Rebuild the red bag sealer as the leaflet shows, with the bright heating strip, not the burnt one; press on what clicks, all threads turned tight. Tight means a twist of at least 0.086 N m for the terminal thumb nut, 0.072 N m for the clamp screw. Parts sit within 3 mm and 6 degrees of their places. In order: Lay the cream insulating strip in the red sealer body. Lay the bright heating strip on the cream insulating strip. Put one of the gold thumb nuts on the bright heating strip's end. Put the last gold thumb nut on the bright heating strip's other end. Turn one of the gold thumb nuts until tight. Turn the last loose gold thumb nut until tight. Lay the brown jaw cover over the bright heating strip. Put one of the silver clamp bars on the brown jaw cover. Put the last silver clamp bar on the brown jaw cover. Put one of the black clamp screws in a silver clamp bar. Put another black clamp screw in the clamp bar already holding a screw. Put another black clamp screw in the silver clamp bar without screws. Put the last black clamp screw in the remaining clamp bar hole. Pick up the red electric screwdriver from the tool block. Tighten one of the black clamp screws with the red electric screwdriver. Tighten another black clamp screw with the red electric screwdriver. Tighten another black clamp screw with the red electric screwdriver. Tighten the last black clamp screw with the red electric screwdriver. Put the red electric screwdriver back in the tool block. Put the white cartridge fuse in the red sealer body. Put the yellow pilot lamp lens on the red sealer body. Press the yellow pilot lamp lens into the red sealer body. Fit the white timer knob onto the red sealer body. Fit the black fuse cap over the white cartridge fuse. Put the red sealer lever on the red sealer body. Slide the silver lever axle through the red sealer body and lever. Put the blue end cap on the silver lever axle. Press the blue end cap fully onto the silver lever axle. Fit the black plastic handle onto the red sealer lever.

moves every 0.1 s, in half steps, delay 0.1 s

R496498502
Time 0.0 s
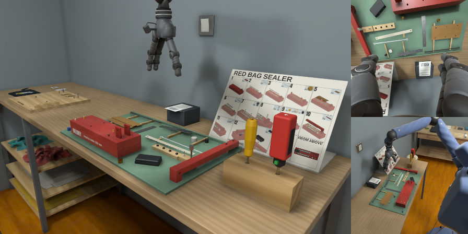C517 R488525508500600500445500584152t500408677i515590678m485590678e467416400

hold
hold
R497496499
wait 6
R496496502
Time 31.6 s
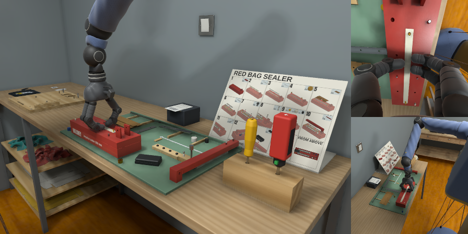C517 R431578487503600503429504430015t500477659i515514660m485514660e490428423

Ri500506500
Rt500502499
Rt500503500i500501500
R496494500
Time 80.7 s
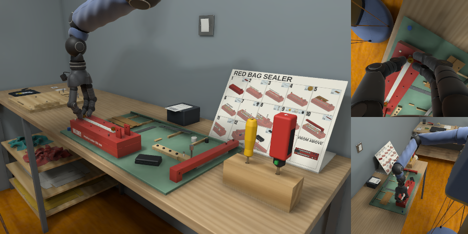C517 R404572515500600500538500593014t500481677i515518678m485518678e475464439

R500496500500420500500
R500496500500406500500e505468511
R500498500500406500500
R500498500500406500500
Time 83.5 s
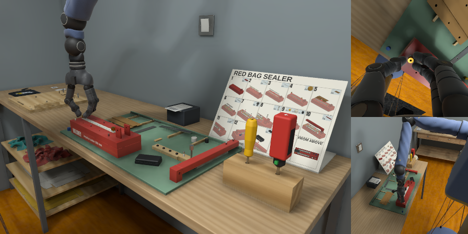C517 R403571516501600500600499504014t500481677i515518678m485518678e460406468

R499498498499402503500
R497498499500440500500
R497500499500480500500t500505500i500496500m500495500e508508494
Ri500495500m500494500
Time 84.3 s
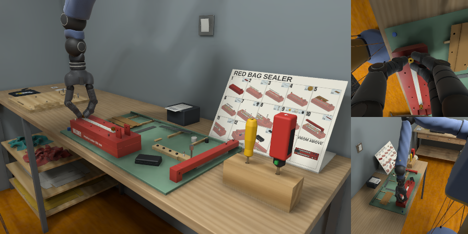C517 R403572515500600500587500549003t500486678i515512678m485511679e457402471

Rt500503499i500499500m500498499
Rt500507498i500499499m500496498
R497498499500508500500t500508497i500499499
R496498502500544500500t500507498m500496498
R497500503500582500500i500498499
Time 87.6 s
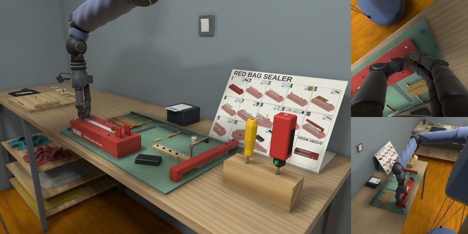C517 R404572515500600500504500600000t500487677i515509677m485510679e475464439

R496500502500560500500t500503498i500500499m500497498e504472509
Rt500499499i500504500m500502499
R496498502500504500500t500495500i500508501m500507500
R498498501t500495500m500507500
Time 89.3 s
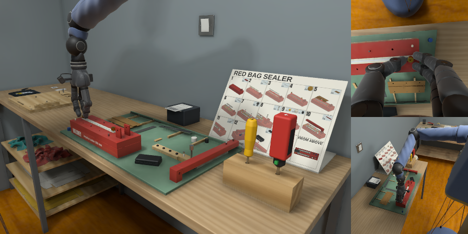C517 R405571515500600500427500568014t500481677i515518678m485518678e476448445

R499498503501402502500e499462513
R499496503501400502500
R497498503500402500500
R497498503500402500500
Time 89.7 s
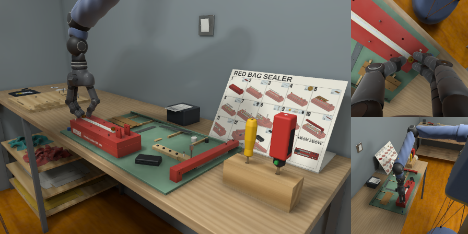C517 R405571516500600500400500500014t500481677i515518678m485518678e475440449

R497498503500402500500e493462519
R497498503501402502500
R495498502501402502500
R496496502500400500500e487456524
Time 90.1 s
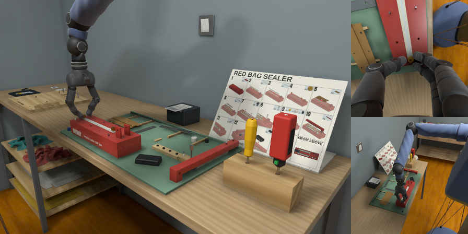C517 R405571516500600500426500432014t500481677i515518678m485518678e473432453

R496496502500400500500
R495496502500400500500
R495498502501402502500e484458523
R494498501501402502500
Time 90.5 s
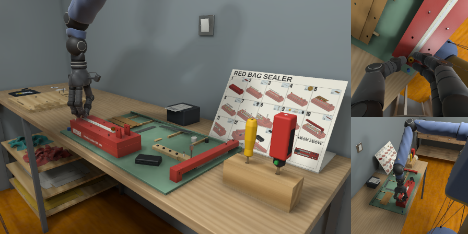C517 R404571517500600500493500400014t500481677i515518678m485518678e469422459

R496498500500402500500
R495498498500400500500
R495498498500398500500e473458528
R497496499501396502500
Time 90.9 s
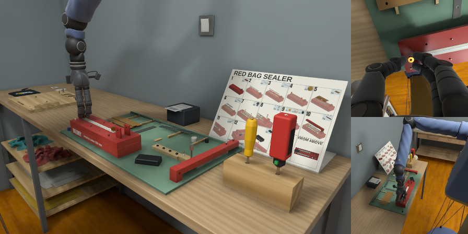C517 R404571516501600500563499423014t500481677i515518678m485518678e464412465

R495496498499396503500
R497498497500396500500e467456528
R497498497501396502500
R497498497501396502500
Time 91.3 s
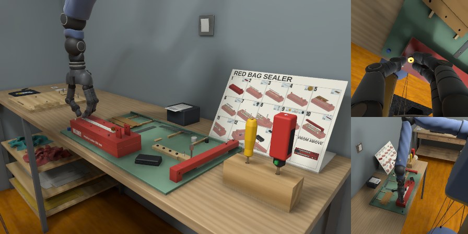C517 R403571516500600500600500491014t500481677i515517678m485518678e457402471

R498498496500398500500e459458530
R499498498500414500500
R500498500500452500500e496494502
R497502499t500505500i500495500m500495500
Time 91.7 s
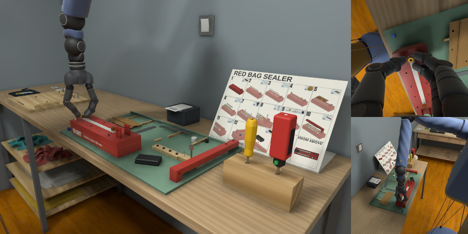C517 R403571515501600500588500548014t500481677i515517678m485518678e450396475

hold
Rt500505500i500495500m500495500
Rt500505500i500495500m500495500
Rt500501500i500495500m500495500
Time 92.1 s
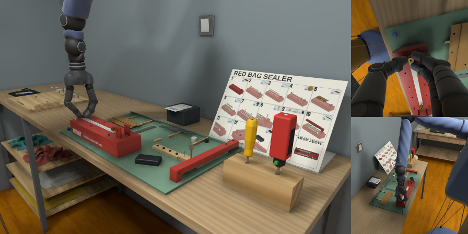C517 R403572515500600500588500548004t500486677i515512678m485513678e451397475

R498498501i500495500m500499500
Rt500503499i500499499m500498499
Rt500506498i500499499m500496498
R498498501500516500500
R498498501500556500500t500506498
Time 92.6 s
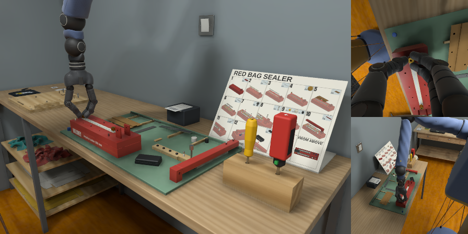C517 R403572515500600500588500547001t500487677i515510678m485512678e452397474

R499498503500590500500i500498499
R499498503499602498500
R499500503499604498500
R499500503499602498500
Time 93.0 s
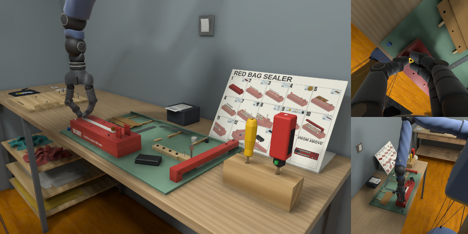C517 R403572516500600500599500483001t500487677i515509678m485511678e460407468

R499498503499604498500
R498500501499604498500e526546475
R500500500499602498500
R500498500499602498500
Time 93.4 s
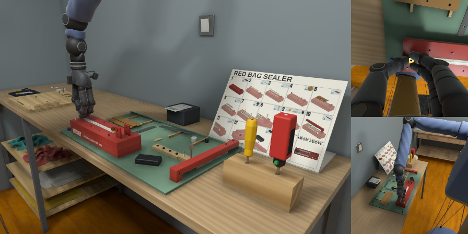C517 R403572516500600499558500419000t500488677i515509677m485511678e467417462

R500500500499602498500
R500500500499600498500e518546477
R499500498499600498500
R497500499499598498500
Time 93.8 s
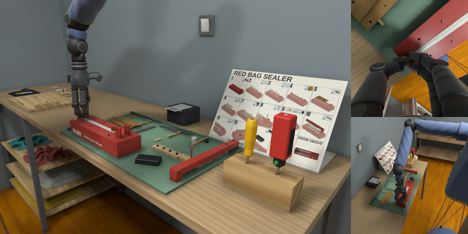C517 R404572517500600499486499401000t500488677i515509677m485511678e471427456

R499500498499598498500e515542476
R498500496499598498500
R497500497499598498500
R497500497499600498500e510542478
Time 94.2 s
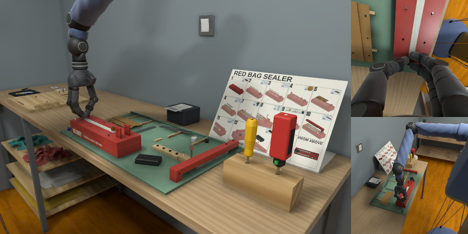C517 R405572516500600499422499437000t500488677i515509677m485511678e474436451

R497500497499600498500
R495500498499598498500
R495500498499598498500e505536482
R495500498499598498500
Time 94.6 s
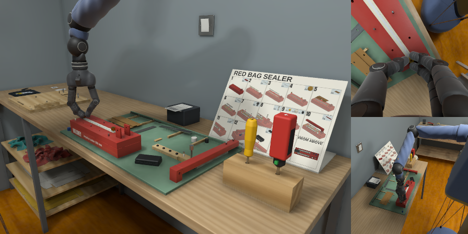C517 R405572515500600499400500507000t500488677i515509677m485511678e476445447

R493498499499600498500
R493500499502598499500
R494500501502596499500e502534484
R494500501499596498500
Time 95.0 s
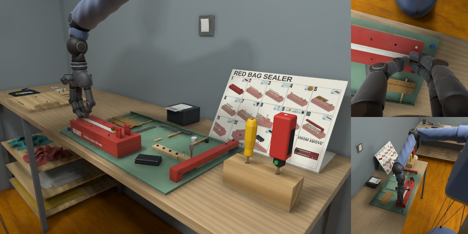C517 R405572515500600500432500573000t500488677i515508677m485511678e476453443

R494500501499594498500
R494500501500596500500
R495500502500594500500e497528488
R495500502499594498500
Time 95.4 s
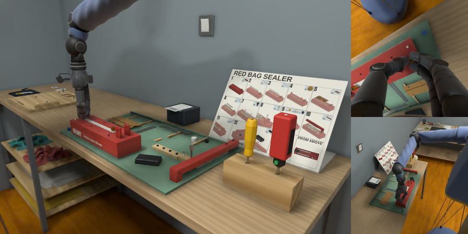C517 R404572514500600500497500600000t500488677i515508677m485511678e476460440

R495500502499574498500t500503498m500498499
R496500502500534500500t500499499i500504501m500501500
R497500503502508499500t500495500i500508501m500505500
Rt500493500i500509501m500506500
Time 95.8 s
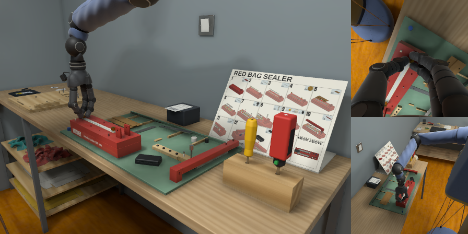C517 R404572515500600500538501592001t500487676i515509677m485512678e475463439

R498498501t500494500i500509501m500507500
Ri500504500m500504500
Rt500499500i500501500m500501500
hold
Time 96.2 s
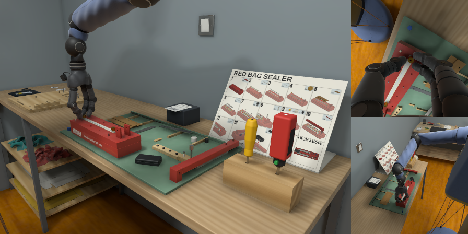C517 R404572515500600500538500593015t500481676i515518678m485518678e475463439

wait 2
R498496501500460500500
R500494500500420500500e503470512
R501494502500406500500
R498496501500406500500
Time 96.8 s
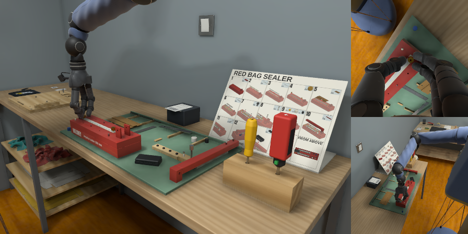C517 R404571515500600500500500600014t500481676i515518678m485518678e476457441

R498498501500406500500
R501498502500406500500e501468513
R501498502498404501500
R499498503498402501500
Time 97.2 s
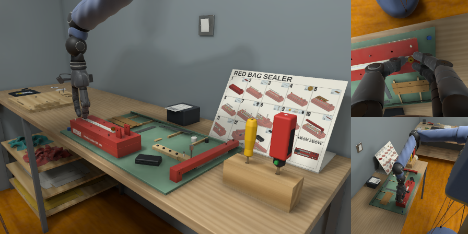C517 R405571515500600500435500576014t500481676i515518678m485517678e476451444

R500498504501404502500e500468511
R499498503501402502500
R497496503501400502500e497462517
R496498502500402500500
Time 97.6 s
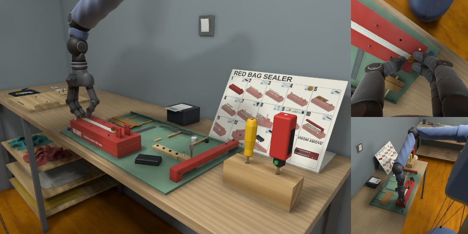C517 R405571516500600500401500512014t500481676i515518678m485517678e476443447

R497496503500402500500
R497498503501400502500e491464519
R497498503501402502500
R495498502500402500500
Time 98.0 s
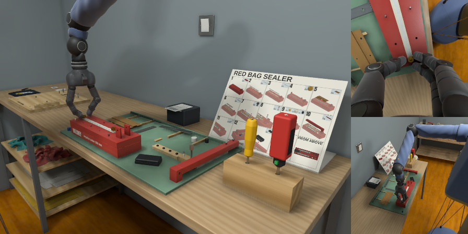C517 R405571516500600500420500440014t500481676i515518678m485517678e474435452

R496496502500402500500e487460524
R494496501501402502500
R494498501501400502500e486456522
R496498500500400500500
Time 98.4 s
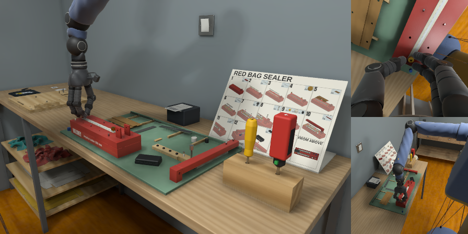C517 R404571516500600500481500402014t500481676i515518678m485517678e471425457

R496496502500400500500
R493498499501400502500
R495498498501398502500e479458522
R497498497500396500500
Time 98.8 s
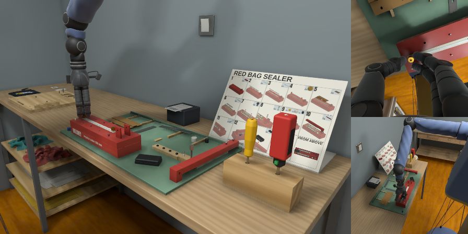C517 R403571516500600500554500416014t500481676i515518678m485517678e466416463

R495496498500396500500
R496496500501396502500e470454527
R497498499499398503500
R497498497499398503500
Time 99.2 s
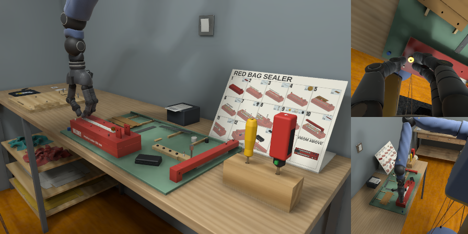C517 R403571516500600500598500479014t500481676i515518678m485517678e459405469

R498498496501396502500
R498498496500408500500
R499500498500448500500e492490506
R498502501t500505500i500495500m500495500
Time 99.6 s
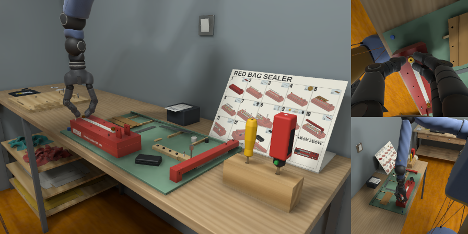C517 R403571515501600499588500547014t500481676i515518678m485517678e454399473

Re512514492
hold
Rt500505500i500495500m500495500
Rt500502500i500495500m500495500
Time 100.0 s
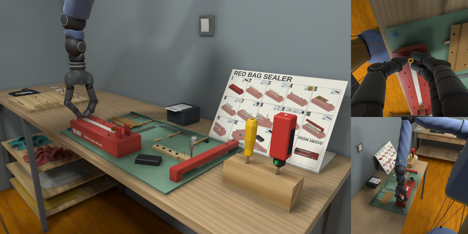C517 R403572515500600500587500548005t500485676i515513678m485513678e455400472

R497498499t500499500i500495500m500495500
Rt500501500i500499500m500499500
Rt500505498i500499499m500497498
R497500499500512500500t500506498
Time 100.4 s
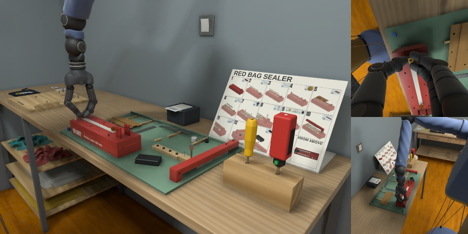C517 R403572515500600500588500548002t500486677i515510678m485511679e455400472

R496500502500552500500
R497498503499588498500t500504499m500497499
R497498503499602498500t500503499
R499500503499604498500i500498500m500496499
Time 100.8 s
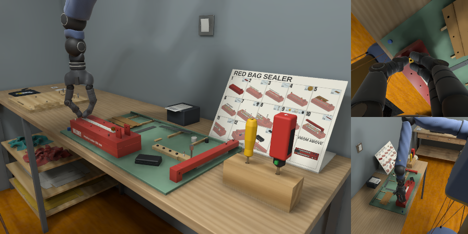C517 R403572516500600499600500495000t500488676i515510678m485511678e461408468

R499500503501602497500t500504499e528546474
R499500503501602497500
R499498503499604498500
R501500502499604498500i500499499
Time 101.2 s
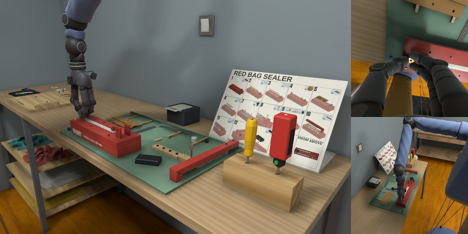C517 R403572516500600499560500420000t500488677i515509678m485511678e467418462

R500500500499604498500e520548476
R500500500499600498500
R500500500499598498500
R500500500499598498500e517544475
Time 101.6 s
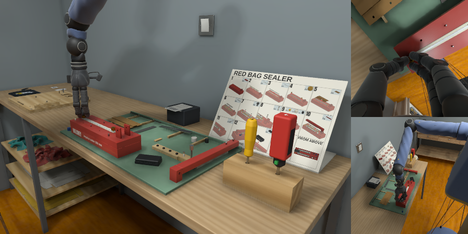C517 R404571517500600499497499400000t500488677i515508677m485510678e471428456

R499500498501598497500
R499500498499600498500
R499502498499598498500e512542477
R499502498499598498500
